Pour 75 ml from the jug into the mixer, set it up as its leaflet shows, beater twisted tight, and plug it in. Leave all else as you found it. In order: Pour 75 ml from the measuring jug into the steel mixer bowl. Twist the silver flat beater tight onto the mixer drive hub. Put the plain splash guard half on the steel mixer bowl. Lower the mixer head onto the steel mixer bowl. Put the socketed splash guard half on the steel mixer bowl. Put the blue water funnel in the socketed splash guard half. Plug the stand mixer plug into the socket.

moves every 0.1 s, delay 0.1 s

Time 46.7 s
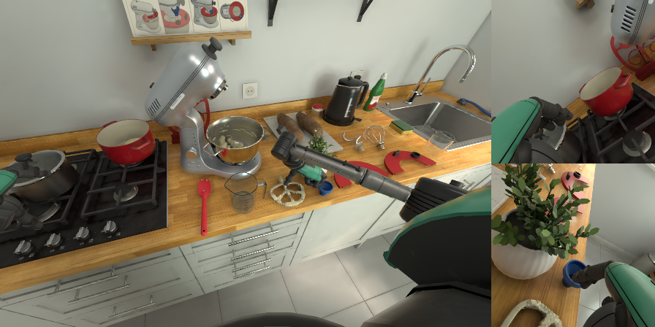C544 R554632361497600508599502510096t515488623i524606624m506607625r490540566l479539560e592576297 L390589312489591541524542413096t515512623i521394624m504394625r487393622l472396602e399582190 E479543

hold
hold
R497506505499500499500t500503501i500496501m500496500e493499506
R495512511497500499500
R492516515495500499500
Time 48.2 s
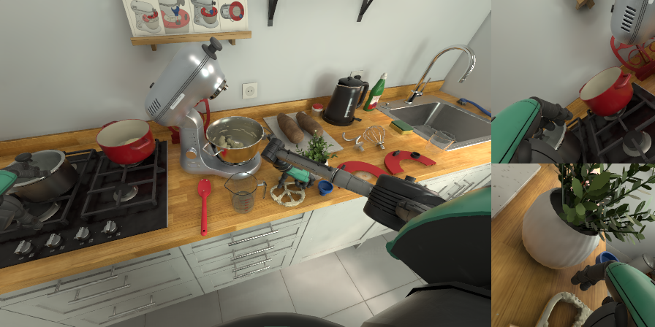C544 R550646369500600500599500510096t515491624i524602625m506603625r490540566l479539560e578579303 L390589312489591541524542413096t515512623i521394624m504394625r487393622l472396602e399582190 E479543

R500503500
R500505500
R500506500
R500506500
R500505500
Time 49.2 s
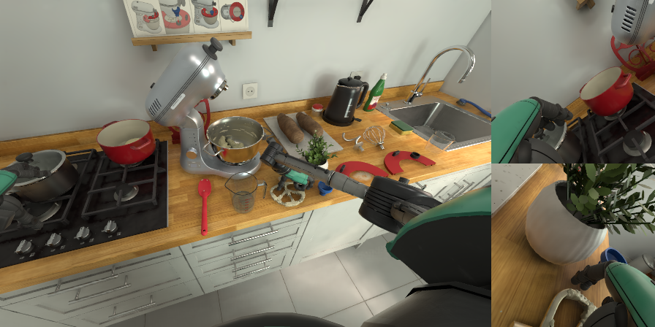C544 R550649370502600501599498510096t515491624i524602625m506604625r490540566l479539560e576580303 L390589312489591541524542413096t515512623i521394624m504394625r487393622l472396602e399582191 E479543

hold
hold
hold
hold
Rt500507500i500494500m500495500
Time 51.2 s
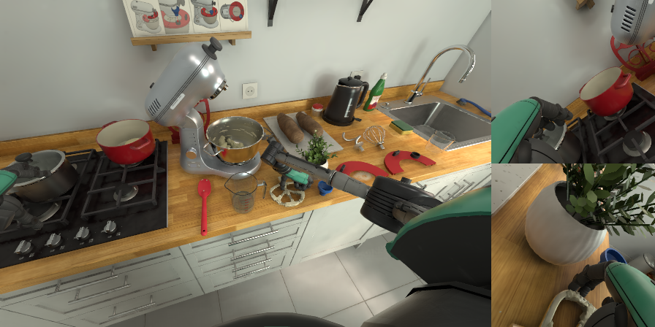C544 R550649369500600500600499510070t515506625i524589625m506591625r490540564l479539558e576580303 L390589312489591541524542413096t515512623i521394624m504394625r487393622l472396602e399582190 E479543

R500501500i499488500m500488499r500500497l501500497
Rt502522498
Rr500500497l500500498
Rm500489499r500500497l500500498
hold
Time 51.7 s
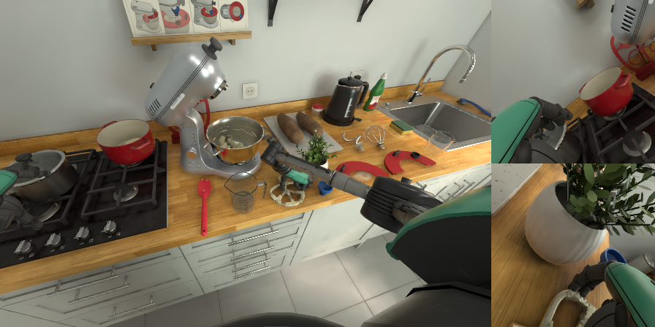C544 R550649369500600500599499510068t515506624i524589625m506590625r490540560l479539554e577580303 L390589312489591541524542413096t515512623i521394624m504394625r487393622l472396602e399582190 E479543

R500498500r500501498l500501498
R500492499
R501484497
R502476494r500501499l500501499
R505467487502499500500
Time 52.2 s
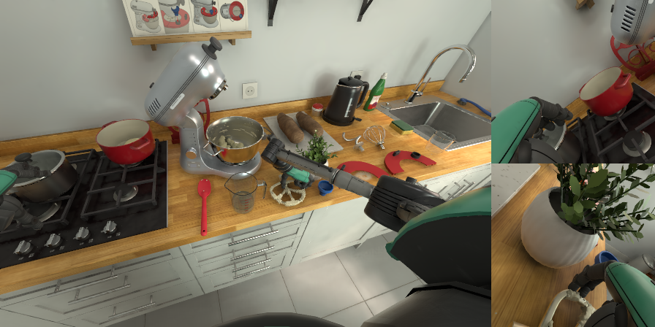C544 R550645368500600500599500510068t515506624i524589625m506590625r490541558l479540552e578580302 L390589312489591540524542412096t515512623i521394624m504394625r487393622l472396602e399582190 E479543

R509460479506496501500
R510454474511492501500t500522498r499501499l500501499
R508448471516489501500e550475480
R498444478519487501500e541472485
R484444493520486502500
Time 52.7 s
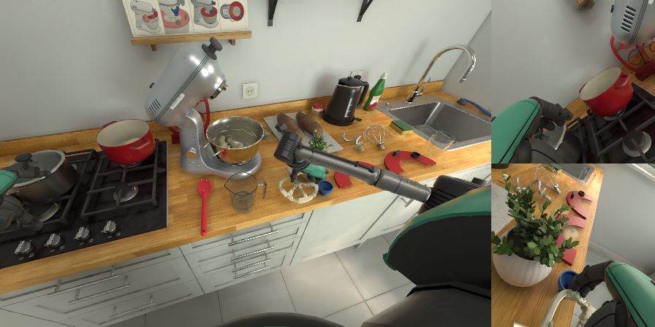C544 R554621357498598520597497523068t515506624i524589625m506590625r490542556l478542551e598572295 L390589312489591541524542413096t515512623i521394624m504394625r487393622l472396602e399582190 E479543

R471449509520486501500
R463454521518487501500
R459461528516489501500
R459466533515490501500
R459470536515490501500e474502519
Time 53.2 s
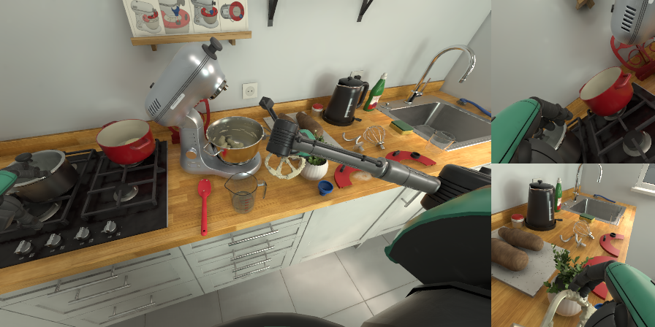C544 R537597367488586549590489542068t514506624i524589625m506590625r490542556l478542551e599568298 L390589312489591540524542413096t515512623i521394624m504394625r487393622l472396602e399582190 E479543

R459473539515490502500e474499519
R461476542515490502500
R462479545515489501500t503522498r500501499
R467482548516489501500
R473487551517489502500e482497509
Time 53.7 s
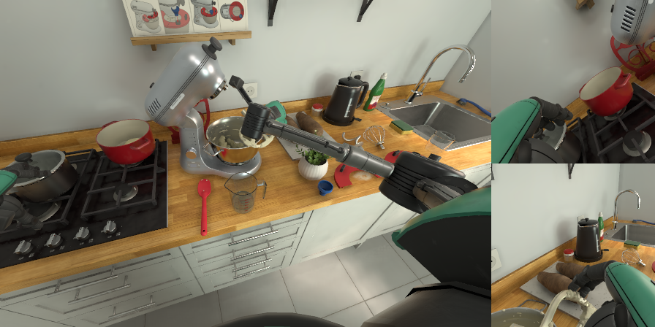C544 R515583390475570567581477554068t514506624i524589625m506590625r490543556l478542551e584569307 L390589312489591540524542413096t515512623i521394624m504394625r487393622l472396602e399582190 E479543

R484493547516489502500e491496506
R498498540515489501500
R503500528512491501500
R500496516508495501500
R497495507504497501500
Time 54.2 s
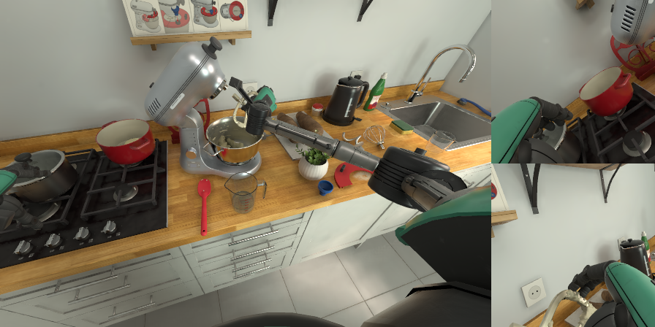C544 R509580411461551577572464560068t515506624i524589625m506590625r490543556l478542551e579568310 L390589312489591540524542413096t515512623i521394624m504394625r487393622l472396602e399582190 E479543

hold
R500498500
hold
hold
hold
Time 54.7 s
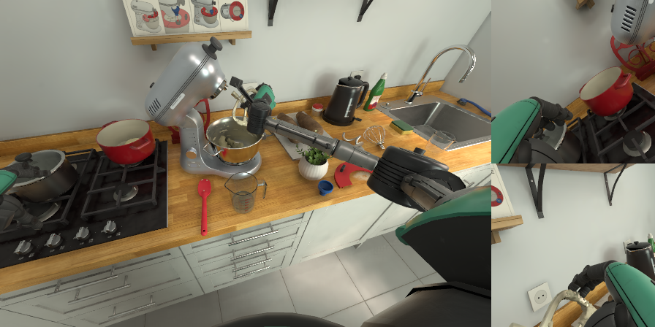C544 R508578412460549577571463560068t515506624i524589625m506590625r490543556l478542551e579568310 L390589312489591540524542413096t515512623i521394624m504394625r487393622l472396602e399582190 E479543

hold
hold
R500500499
hold
hold
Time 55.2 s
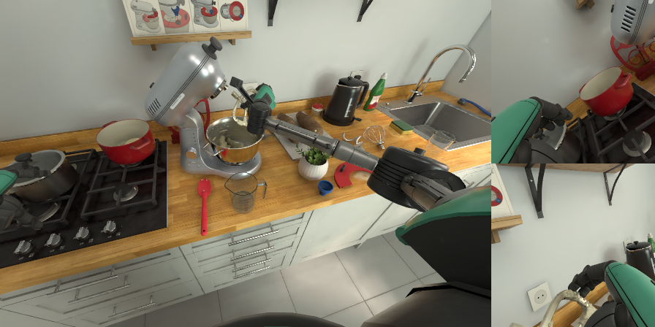C544 R508579412460549577571463560068t515506624i524589625m506590625r490543556l478542551e579568310 L390589312489591540524542413096t515512623i521394624m504394625r487393622l472396602e399582190 E479543

hold
R499499500
R497497500500501500500
R496496500
R495496500501501501500
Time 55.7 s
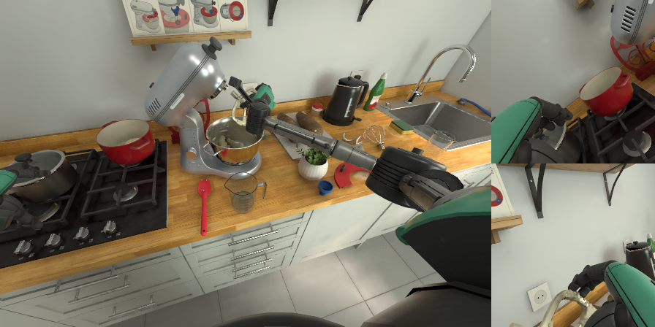C544 R507578412460549577571463560068t515506624i524589625m506590625r490543556l478542551e578568310 L390589312489591540524542413096t515512623i521394624m504394625r487393622l472396602e399582190 E479543

R495496500
R495496500
R495496500
R495496499500501501500
R496496499
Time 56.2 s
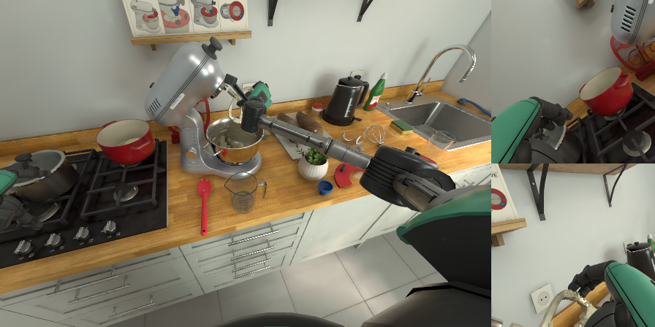C544 R505576412461548578572463559068t515506624i524589625m506590625r490543556l478542551e575568311 L390589312489591540524542413096t515512623i521394624m504394625r487393622l472396602e399582190 E479543

R497497500
R498497500
R498497500
R498498499
R497497499t505523499
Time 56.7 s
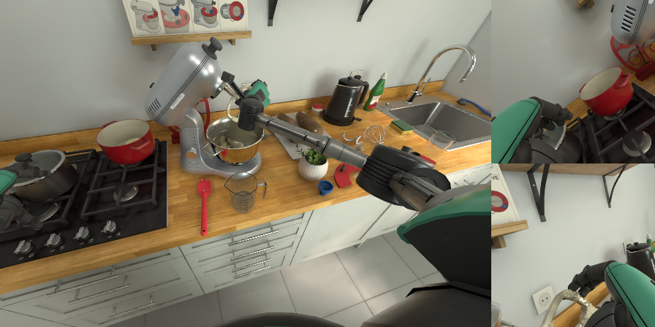C544 R503575412461548578573464558068t513506624i524588625m506590625r490543556l478542551e573568312 L390589312489591540524542413096t515512623i521394624m504394625r487393622l472396602e399582190 E479543

hold
hold
R499499499
hold
hold
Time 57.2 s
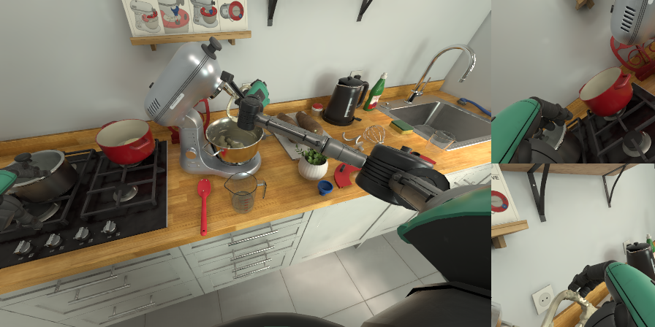C544 R503575412461548578573464558068t513506625i524588625m506590625r490543556l478542551e573568311 L390589312489591540524542413096t515512623i521394624m504394625r487393622l472396602e399582190 E479543

hold
hold
Rt506523498
R499499501499498500500t507532496i499484499m499485498
R498499502495494500500t507536494i499482499m499483498
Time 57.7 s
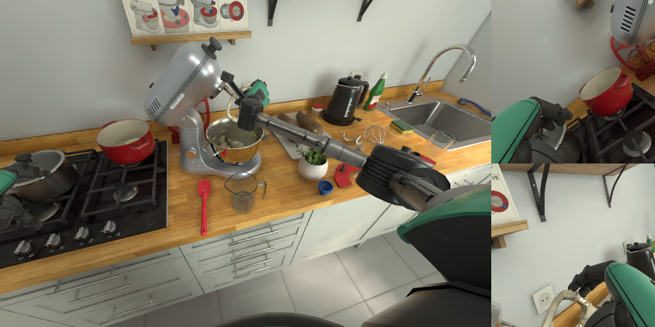C544 R503575412461548578572464559068t514506624i524588625m506590625r490543556l478542551e573568311 L390589312489591540524542413096t515512623i521394624m504394625r487393622l472396602e399582190 E479543

R498500504491491501500t507537494i499481499m500482498
R498500505489489501500
R498500505489489501500m500481497
R498500504490489500500
R498500504490490500500
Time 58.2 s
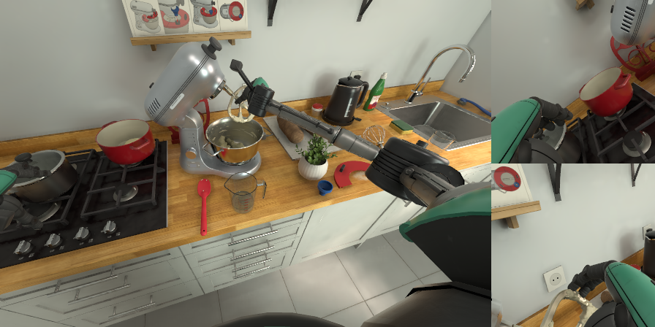C544 R502576414448560561561475575068t514507625i524588625m506590625r490543556l478542551e577565312 L390589312489591541524542413096t515512623i521394624m504394625r487393622l472396602e398582190 E479543

R497501504490490501500
R497501504489490501500
R496501504489489500500
R496502504489489500500
R496502503489490501500
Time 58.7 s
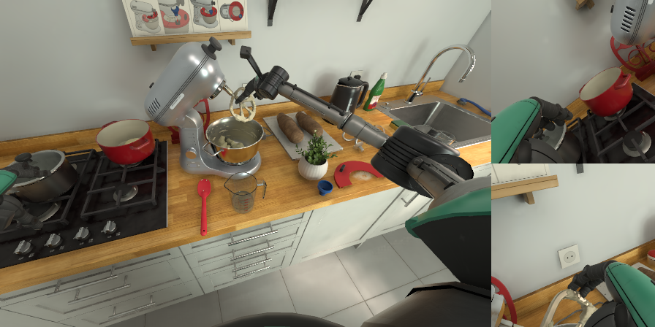C544 R501577415438570536543492590068t514507625i524588625m506590625r490543556l478542551e578558314 L390589312489591541524542413096t515512623i521394624m504394625r487393622l472396602e398582190 E479543

R496502502491491501500
R496502501493493500500
R497501500495496500500
R497501500495497500500
R497502500495496500500
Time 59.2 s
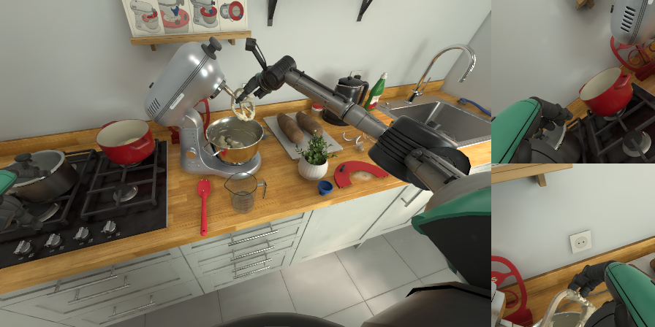C544 R500577416435572522533501594068t514507625i524588625m506590625r490543556l478542551e577556315 L390589312489591540524542413096t515512623i521394624m504394625r487393622l472396602e398582190 E479543

R497502500495496500500e496494503
R496502500495496501500
R496502500495496501500
R496502500495496500500t507537493i497481498
R496502499495496500500
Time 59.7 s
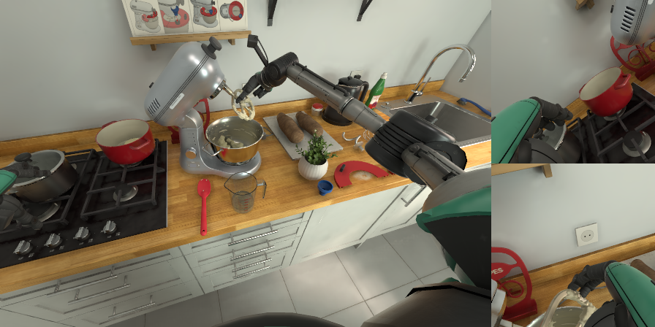C544 R500578416433573512526508596068t514507625i524588625m506590625r490543556l478542551e574554317 L390589312489591540524542413096t515512623i521394624m504394625r487393622l472396602e398582190 E479543

R496502499495496500500
R496502499495496500500
R497502499495497500500
R499499500500500500500
R499499499
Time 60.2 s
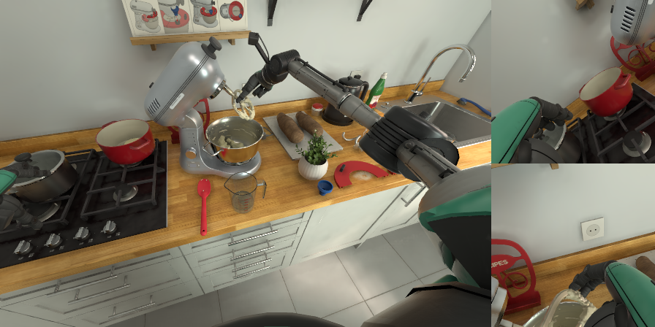C544 R500578416433574506522511597068t515507625i523588625m505590625r490543556l478542551e572553318 L390589312489591541524542413096t515512623i521394624m504394625r487393622l472396602e398582190 E479543

hold
hold
hold
R499499499t506535494i499482499m500483498
R503497499500501503500t503517499i500491500m500492500
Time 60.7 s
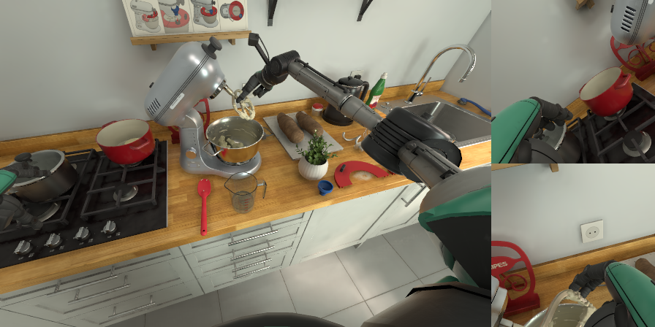C544 R500578416433574508522510597068t515507625i523588625m505589625r490543556l478542551e573553317 L390589312489591540524542413096t515512623i521394624m504394625r487393622l472396602e398582190 E479543

R506493497501501505500t500499500i499500500m500500501
R508492494501501505500i500501500m500501500
R508491490t500498500i500501500m500501499
R504497487500501502500t500497500i500502500m500502499r500500501
R501499488t500493500i500505500m501506500r500499502l500499501
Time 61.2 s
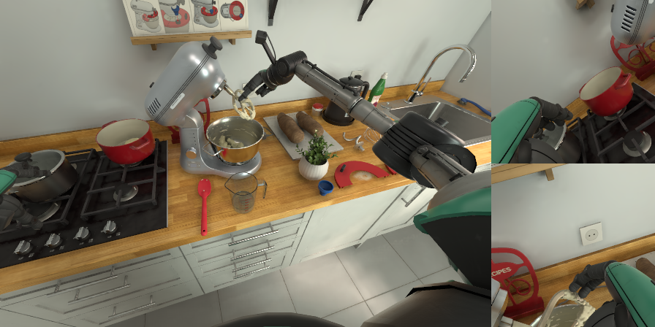C544 R502575413428569511523509597072t514504625i523590625m505592625r490543556l478542551e580555315 L390589312489591541524542413096t515512623i521394624m504394625r487393622l472396602e399582190 E479543

R499501493t500495500m501504501r500498506l501498505
Ri501502501m501501501r500499504l500498504
Rm501498500r500499506l501499506
Rt501501500r500499505
Ri500499500m500499500l501500504
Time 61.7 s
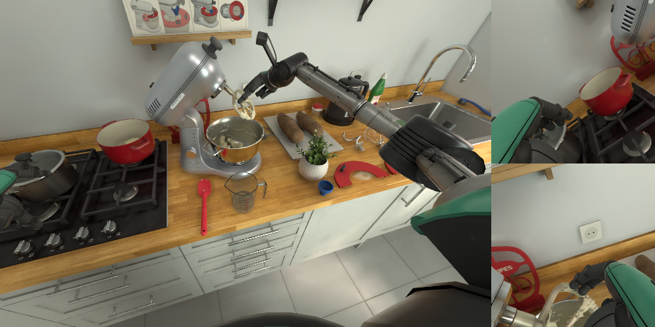C544 R502575411428569511524510597080t514499625i523594626m506594625r490541562l478539557e581555314 L390589312489591540524542413096t515512623i521394624m504394625r487393622l472396602e399582190 E479543

R499501499r500500502
R497503500r500500501
R496504501
R495504502
R495504501
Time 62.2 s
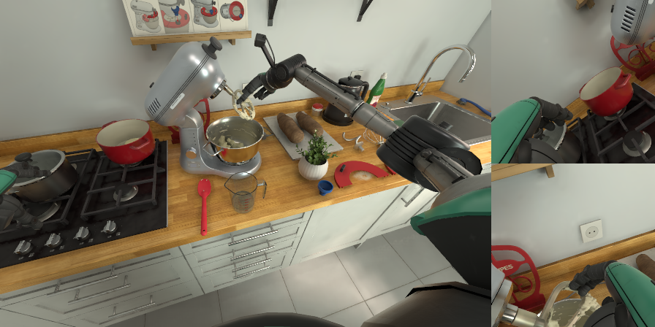C544 R501576412428569511524509597078t515501625i523593626m506593625r490540566l479539559e580555314 L390589312489591541524542413096t515512623i521394624m504394625r487393622l472396602e399582190 E479543

R494506500
R493507501
R492508502
R498501502500500500500i501501500m500502500
R498501501499499500500
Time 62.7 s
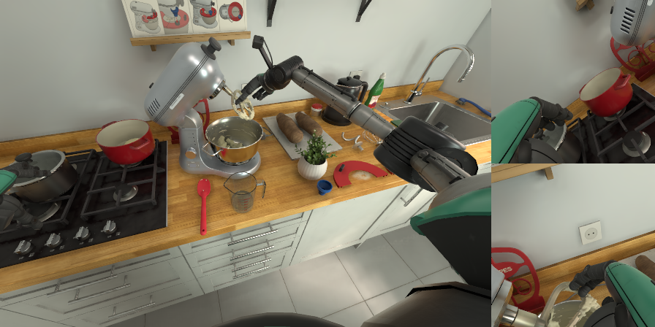C544 R500576412428568513525508596077t515501625i523593626m506592625r490540566l479539559e579556315 L390588312489591541524542413096t515512623i521394624m504394625r487393622l472396602e398582191 E479543

R498501501m501503500
hold
hold
hold
R506494499499498499500m501504501
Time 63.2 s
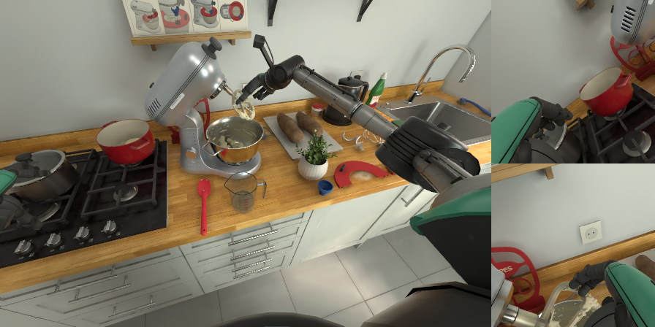C544 R500576412428569512525508597078t515501625i524594625m506592625r490540566l479539559e580556315 L390589312489591541524542413096t515512623i521394624m504394625r487393622l472396602e398582191 E479543

R516486497t500501500i500498500m500498501
R528482497500497497500t500507500i500492500m500490500
R537486495500495495500t500510500i500488500m499489500
R547498494502491490500t500510500i500488500m500489500
R552512495503488486500t500510500i500488500m500488500
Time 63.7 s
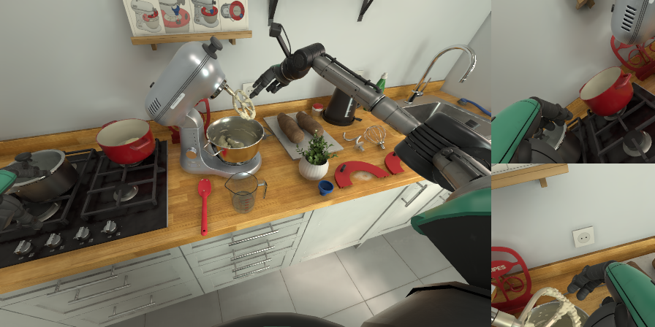C544 R514571410432573508519507598062t515508625i524584626m506585626r490540566l479539559e587553312 L390589312489591541524542413096t515512623i521394624m504394625r487393622l472396602e399582190 E479543

R554518496503487484500t500509500i500488500m500487500
R554520497503487483500t500509500i500488500m500487500
R554521498504486483500t500509500i499494500m500494500
R554521497504486483500t500510500i499495500m500495500
R554521496504486482500t500507498i499494499m500494498l500500499
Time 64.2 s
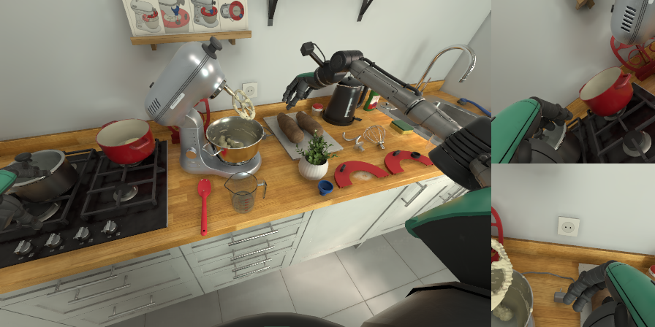C544 R543581408455589500495498600032t515522625i524569626m507569626r490540566l479539559e598551306 L390589312489591541524542413096t515512623i521394624m504394625r487393622l472396602e399582190 E479543

R554522496504486482500t500501500i500497500m500498500l500499500e511496493
R553524496504485482500t500503499m500498499e510495493
R551525496504485481500t501514497i500495499m499495498r500500498l500500499
R550528494504485481500t500501500i500501500m500501500r500500501l501500500
R549531493504485481500t499498501r500500501
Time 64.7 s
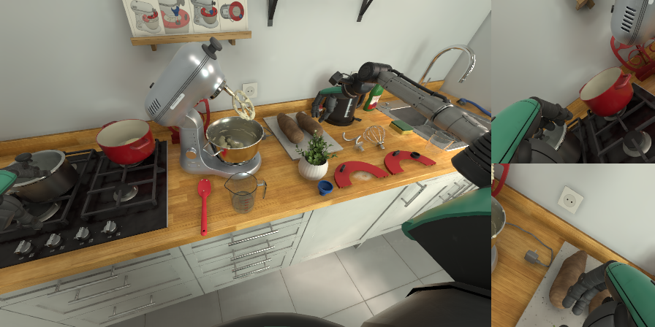C544 R573595406487599499468496595014t516534623i523563625m506562624r490540565l478539559e604550302 L390589312489591541524542413096t515512623i521394624m504394625r487393622l472396602e399582190 E479543

R547533492504485480500l500500501
R545534490505485480500
R541536489505485481500t500499500
R536537488504486482500
R530535488503487483500
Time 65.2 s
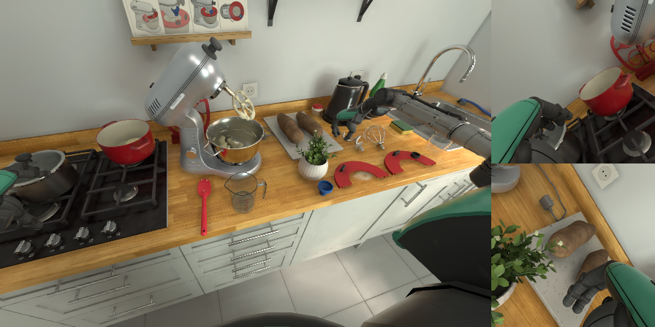C544 R600615401524597510441506581023t515528624i523566625m506566625r490540566l478539560e609552295 L390589312489591541524542413096t515512623i521394624m504394625r487393622l472396602e399582190 E479543

R526533489503488485500
R522532489503489487500
R519530489503491488500
R514523491502493491500
R510515494502495494500
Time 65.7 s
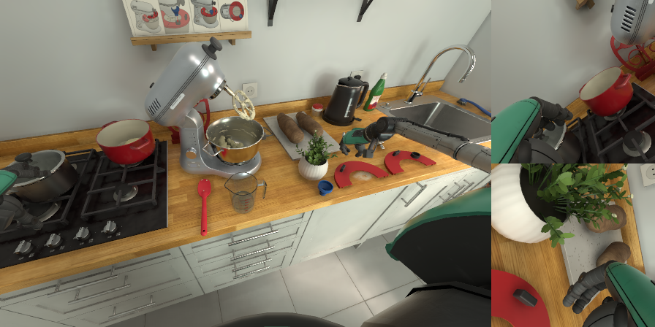C544 R611630396541589520430516570023t515528624i523566625m506566625r490540566l478539560e611554292 L390589312489591541524542413096t515512623i521394624m504394625r487393622l472396602e399582190 E479543

R505508497501497496500
hold
hold
hold
hold
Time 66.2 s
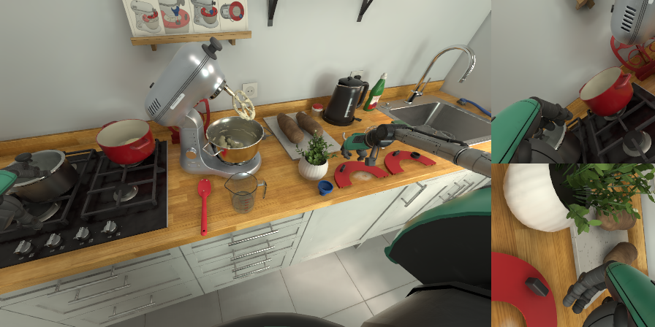C544 R613633395544587523429519567023t515528624i523566625m506566625r490540566l478539560e611555291 L390589312489591540524542413096t515512623i521394624m504394625r487393622l472396602e399582190 E479543

R492506497500501501500
R484513495500501502500
R482517494
R484516495500500502500
R489515497
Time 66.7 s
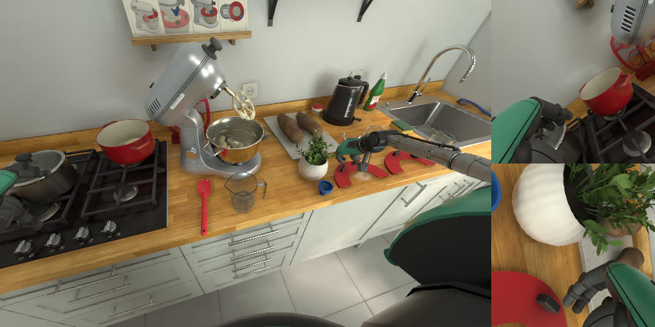C544 R607638393543587523429517568023t515528624i523566625m506566625r490540566l478539560e611556291 L390589312489591541524542413096t515512623i521394624m504394625r487393622l472396602e399582190 E479543

R494514498
R498509499
hold
hold
hold
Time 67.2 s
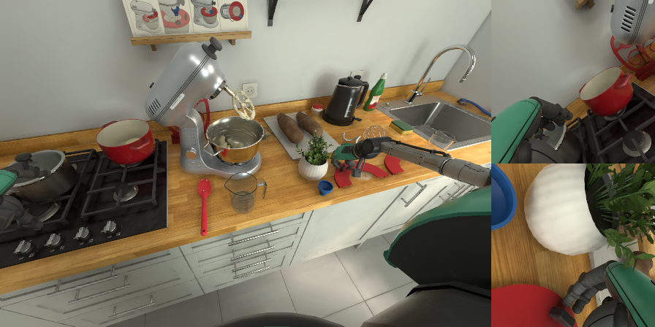C544 R605643392542588523429517568023t515528624i523566625m506566625r490540566l478539560e610559291 L390589312489591540524542413096t515512623i521394624m504394625r487393622l472396602e399582190 E479543

hold
R500500500
R500502500
R500504500
R500505500
